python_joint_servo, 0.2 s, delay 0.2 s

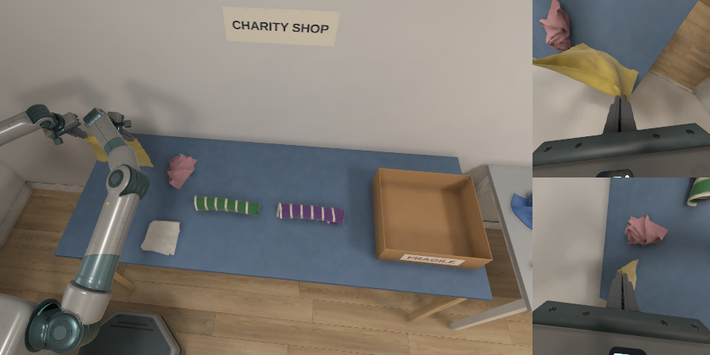R joints 109 14 -112 63 96 -67 -41, 850 -100 1119, 41 0 -91, -91 1 -41, 2. L joints 107 17 -107 64 92 -70 82, 850 119 1117, 41 0 -91, -51 83 -23, 2. Torso joints 734. Base. Camera 3 -807 2245, 53 7 -85, 10 -99 -2
right.servo_j([1.908, 0.241, -1.947, 1.094, 1.673, -1.177, -0.713])
right.gripper.move(0.002)
left.servo_j([1.871, 0.289, -1.867, 1.114, 1.603, -1.218, 1.432])
left.gripper.move(0.002)
torso.move(0.734)
base.move(0.000, 0.000, 0.000)

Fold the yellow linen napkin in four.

right.servo_j([1.904, 0.237, -1.949, 1.089, 1.661, -1.167, -0.711])
right.gripper.move(0.000)
left.servo_j([1.866, 0.284, -1.867, 1.105, 1.593, -1.209, 1.449])
left.gripper.move(0.003)
